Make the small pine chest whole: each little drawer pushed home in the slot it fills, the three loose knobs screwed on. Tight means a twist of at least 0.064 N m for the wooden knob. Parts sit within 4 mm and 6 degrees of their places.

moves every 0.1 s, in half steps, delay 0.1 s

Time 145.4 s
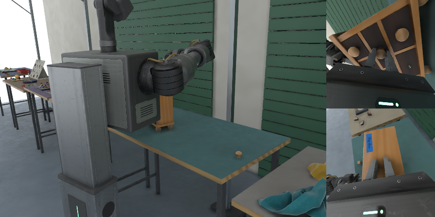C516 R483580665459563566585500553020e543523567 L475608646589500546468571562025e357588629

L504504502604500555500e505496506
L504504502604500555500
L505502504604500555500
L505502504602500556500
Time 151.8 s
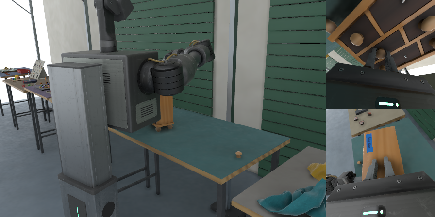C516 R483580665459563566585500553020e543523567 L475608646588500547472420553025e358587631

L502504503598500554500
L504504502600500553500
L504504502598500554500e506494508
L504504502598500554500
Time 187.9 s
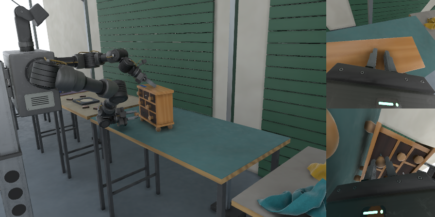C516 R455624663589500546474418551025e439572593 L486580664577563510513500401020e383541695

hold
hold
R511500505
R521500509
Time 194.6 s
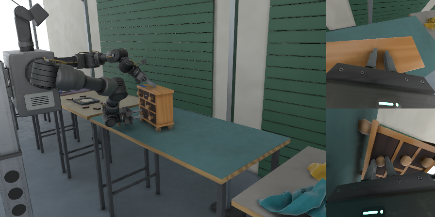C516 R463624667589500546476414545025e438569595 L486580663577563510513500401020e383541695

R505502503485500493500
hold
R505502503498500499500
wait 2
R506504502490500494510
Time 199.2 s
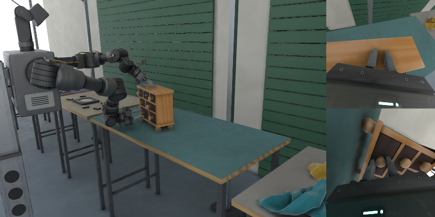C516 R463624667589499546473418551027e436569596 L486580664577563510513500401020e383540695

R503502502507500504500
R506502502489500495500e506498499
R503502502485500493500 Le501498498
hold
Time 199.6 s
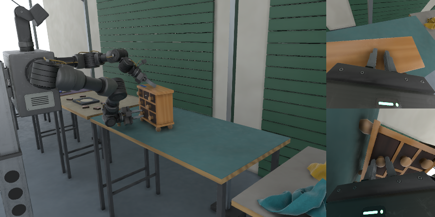C516 R463624667589500546474417549025e437569596 L486580664577563510513500401020e383541695

hold
hold
hold
R504502500490498494510
R504502500482498491500
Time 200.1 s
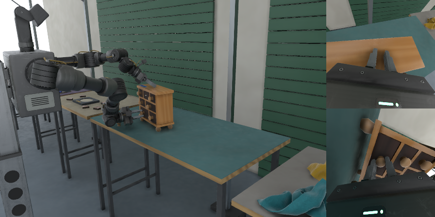C516 R463624667589500546474418551025e437569596 L486580664577563510513500401020e383540695

R502502501494500498500
R499500502512500508465
R500502500523500512500
R503502499523500512500
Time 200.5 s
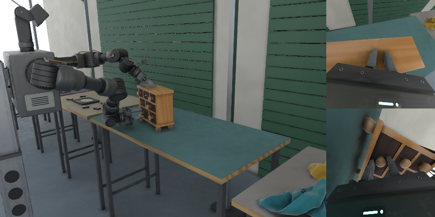C516 R463624667589500546472420553035e437569596 L486580664577563510513500401020e383540695

R503502502507500504500
R505502503489500495500
R505502503485500493500
hold
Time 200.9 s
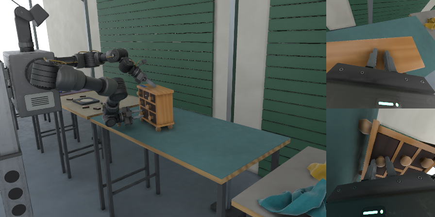C516 R463624667588500547474416548025e438569596 L486580663577563510513500401020e383540695

hold
R505502503489500495510
R503502502482500491500
R503504502492502497500
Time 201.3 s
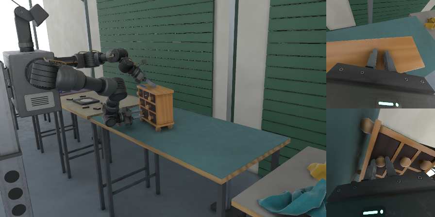C516 R463623667588499547472419552025e437569596 L486580663577563510513500401020e383540695

R500502500510500506465
R500502500523500512500
R503502499523500512500
R503502502505500503500
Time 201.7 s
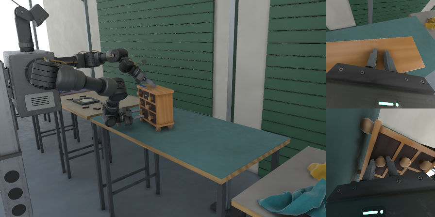C516 R463624667589499546475415547026e437569596 L486580664577563510513500401020e383540695

R505502503487500494500
R505502503485500493500
hold
hold
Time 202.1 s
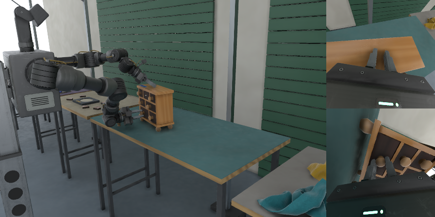C516 R463624667588499547473418550025e437569596 L486580663577563510513500401020e383540695

R505502503489500495510
R505502503482500491500
R503502502492502497500
R498502499512502508465
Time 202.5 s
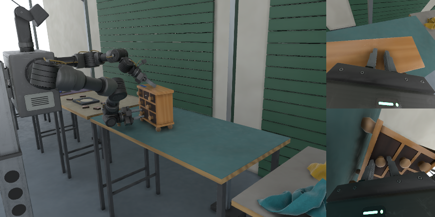C516 R463624668588499547470422555035e437569596 L486580664577563510513500401020e383540695

R498502499523500512500
R500502500523498512500
R504502500505500503500
R506502502489500495500
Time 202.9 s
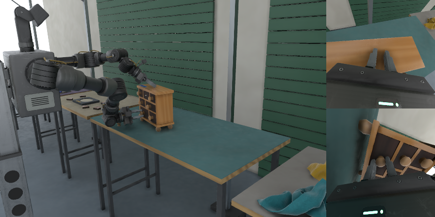C516 R463624667589500547476414546026e437569596 L486580664577563510513500401020e383540695

R505502503485500493500
hold
hold
R506504502487500494510
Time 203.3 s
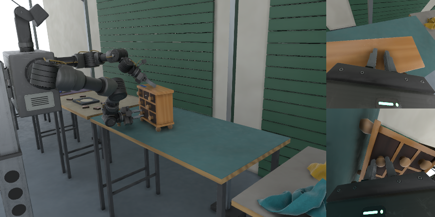C516 R463624668588500547473418550025e437569596 L486580663577563510513500401020e383540695

R506504502480500490500
R504504500492500497500
R500502500510500506465
R500502500523500512500
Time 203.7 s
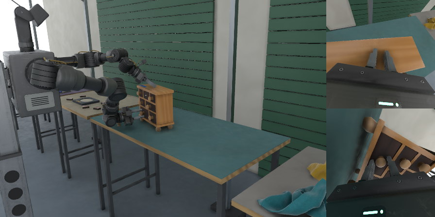C516 R463624668588500547471422555035e437569596 L486580664577563510513500401020e383540695

R502502501523500512500
R503502502505500503500
R505502503487500494500
R505502503485500493500
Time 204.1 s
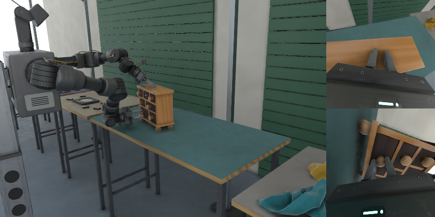C516 R463624667588500547476414545025e437569596 L486580663577563510513500401020e383540695

hold
hold
R506504502488500492510
R504504500480500490500
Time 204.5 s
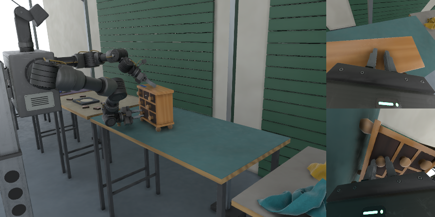C516 R463624668589500546474418550025e437569596 L486580663577563510513500401020e383540695

R504504500491500496500
R500502500510500506465
R500502500523500512500
R500502500523500512500
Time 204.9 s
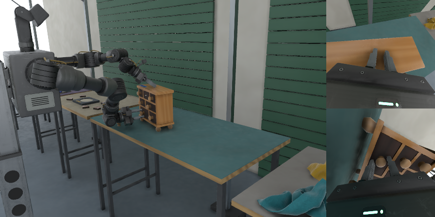C516 R463624667589500546473418551033e437569596 L486580664577563510513500401020e383540695

R503502502507500504500
R505502503490500494500
R505502503487500491500e501498498
hold
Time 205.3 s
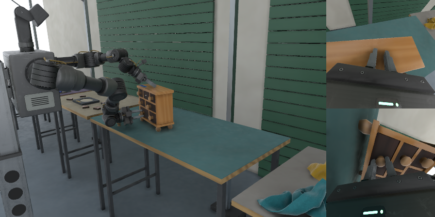C516 R463624667589500546474417549025e437569596 L486580663577563510513500401020e383540695

hold
hold
hold
R506504502487500494510
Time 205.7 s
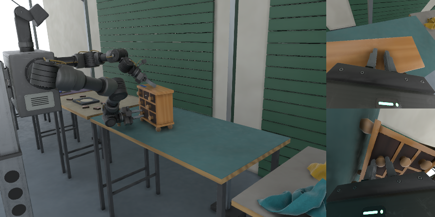C516 R463624667589499546473418550025e438569596 L486580663577563510513500401020e383540695

R504504500480500490500
R504504500492500497500
R499502502513500506465
R500500500523500512500
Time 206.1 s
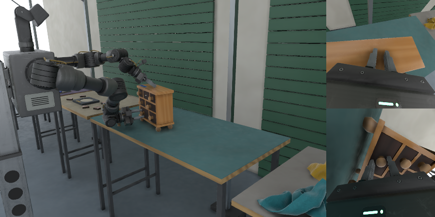C516 R463624667589500546472421554035e437569596 L486580664577563510513500401020e383540695

R500502500523500512500
R504502500505500503500
R505504503487500494500
R505504503485500493500
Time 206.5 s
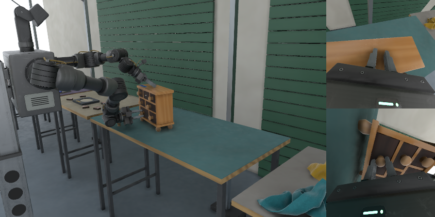C516 R463624667589500546475415547025e438569595 L486580664577563510513500401020e383540695

hold
hold
R506504502485500493510
R506504502479500489500
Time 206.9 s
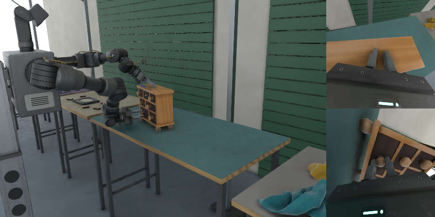C516 R463624667589499546473418550025e437569596 L485580663577563510513500401020e383540695

R503504502492500497500
R500502500512500508465
R498502499523500512500
R500502500521500511500
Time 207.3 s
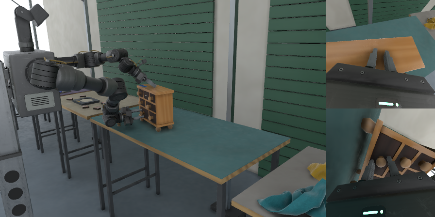C516 R463624667589500546473418551035e437569596 L486580664577563510513500401020e383540695

R503502502505500503500
R505504503489500495500
R505504503485500493500
hold
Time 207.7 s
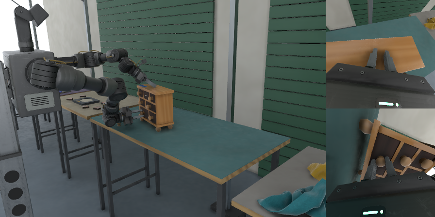C516 R463624667589500546474417549025e437569596 L486580663577563510513500401020e383540695

R506504502
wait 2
R506504502487500494510
R506504502480500490500
R504506500491500496500
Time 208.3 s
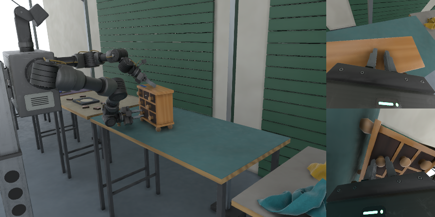C516 R463624667589500546473419551026e437569596 L485580663577563510513500401020e383540695

R500504500510500506465
R500502500523500512500
R500500500523500512500
R503500502505500503500
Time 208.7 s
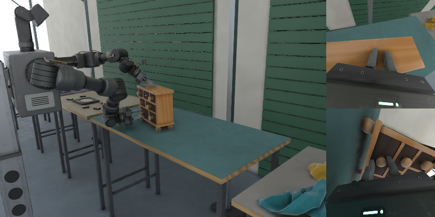C516 R463624667589500546474417549029e437569596 L486580664577563510513500401020e383540695

R505502503487500494500
R505502503487500491500
hold
hold
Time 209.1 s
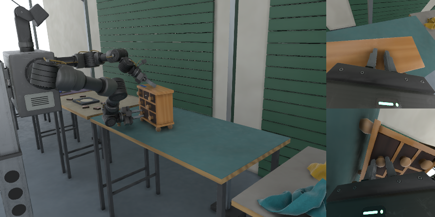C516 R463624667589500546474417550025e437569596 L486580663577563510513500401020e383540695

hold
R506504502487500494510
R504504500479500491500
R502504501491500496500
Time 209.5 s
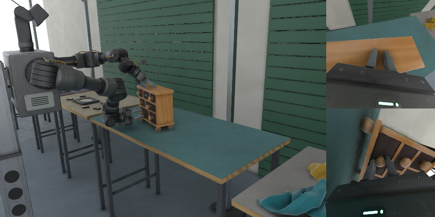C516 R463624667589500546472420553035e437569596 L486580663577563510513500401020e383540695

R500502500511498505465
R500502500524498511500
R503502499523500512500
R503502502507500504500
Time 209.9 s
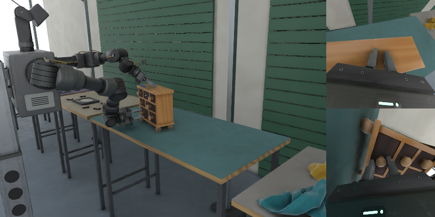C516 R463624667588499547474415547028e437569596 L486580664577563510513500401020e383540695

R506502502489500495500
R505502503485500493500
hold
hold
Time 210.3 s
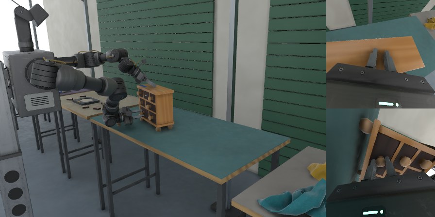C516 R463624667589499547473417549025e437569596 L485580663577563510513500401020e383540695

R506504502487500494510
R506504502480500490500
R503504502491500496500
R499502502510500506465
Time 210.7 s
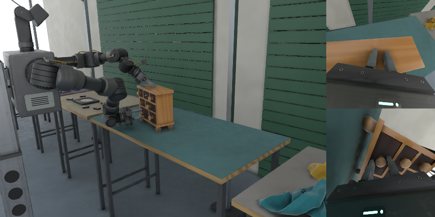C516 R464624667588499547470422555035e437569596 L486580664577563510513500401020e383540695

R498502499521500511500
R501502498521500511500
R503502502507500504500
R505502503489500495500
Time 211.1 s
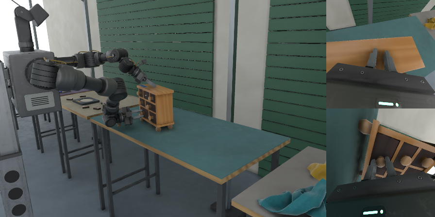C516 R463624667588499547476414545025e437569596 L486580664577563510513500401020e383540695

R505502503485500493500
hold
hold
R503502502489500495510
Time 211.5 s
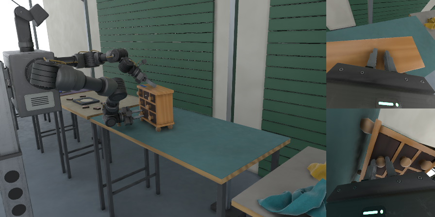C516 R463624667588500547473418550025e437569596 L486580663577563510513500401020e383540695

R503502502482500491500
R502504501493500496500
R500502500513500506465
R500502500523500512500
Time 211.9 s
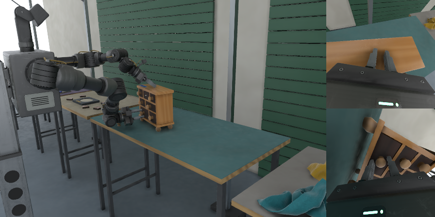C516 R463624667588499547471421554035e437569596 L486580664577563510513500401020e383540695

R502502501523500512500
R503502502507500504500
R503502502489500495500
R505502503485500493500
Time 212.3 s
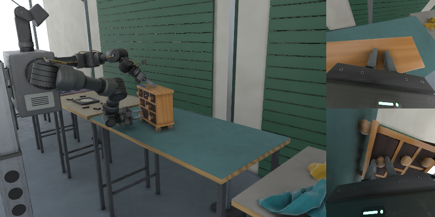C516 R463624667588499547474416548025e437569596 L486580664577563510513500401020e383540695

hold
hold
R505502503489500495510
R503502502482500491500
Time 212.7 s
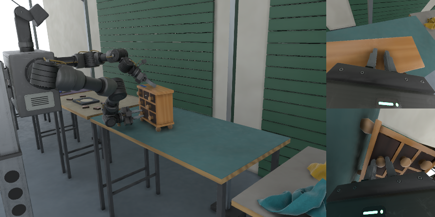C516 R463624667588499547473418551025e437569596 L486580663577563510513500401020e383540695

R502502501494500498500
R500500500512500508465
R500500500523500512500
R502502501523500512500
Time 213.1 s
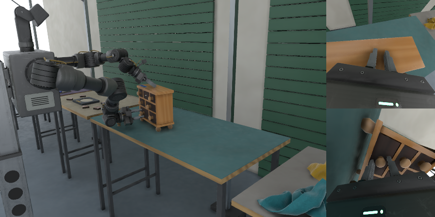C516 R463624668588500547473418551033e437569596 L486580664577563510513500401020e383540695

R503502502507500504500
R505502503489500495500e504496498
R505502503485500493500
hold
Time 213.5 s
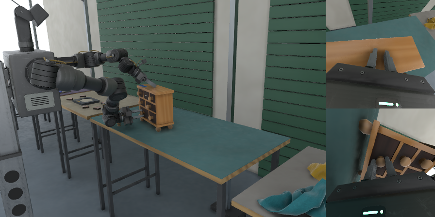C516 R463624668588499547474417549025e437569596 L486580664577563510513500401020e383540695

hold
R504502500487500494510
R504502500480500490500
R504504500492502497500
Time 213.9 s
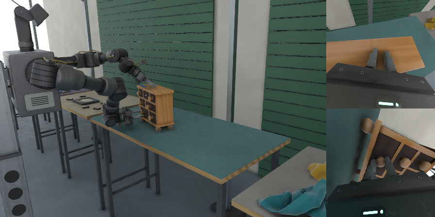C516 R463624668588499547471420553026e437569596 L486580664577563510513500401020e383540695

R502504501510502506490
R502504501520500513490
R502502501520500513490
R504502500507500504500
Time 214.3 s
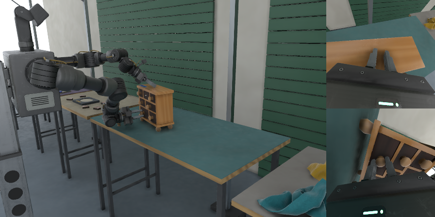C516 R463624667589499546475416547025e437569596 L486580664577563510513500401020e383540695

R504502500489500495500
R505502503485500493500
hold
hold
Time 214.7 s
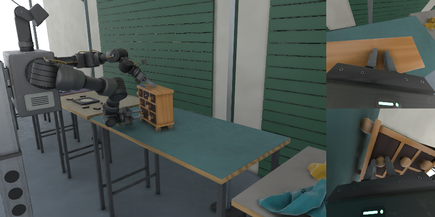C516 R463624667588499547473418550025e437569596 L486580663577563510513500401020e383540695

hold
R503502502489500495510
R503502502484500492500
R503502502494500498500
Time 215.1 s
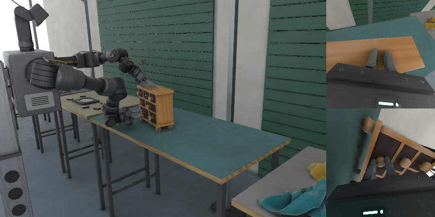C516 R463624667588499547471421554027e437569596 L486580664577563510513500401020e383540695

R500502500512502508466
R500502500523500512500
R500502500523500512500
R503502502507500504500
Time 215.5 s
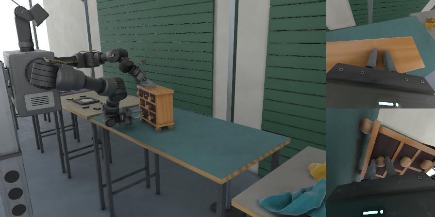C516 R463624667589499547474416547026e437569596 L486580664577563510513500401020e383540695

R505502503489500495500
R505502503485500493500
hold
hold
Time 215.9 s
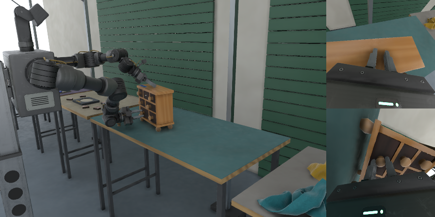C516 R463624667589499546473418550025e437569596 L486580663577563510513500401020e383540695

R503502502537500519500
R505502503577500540500
R505502503595500552500
R505502503597498553500
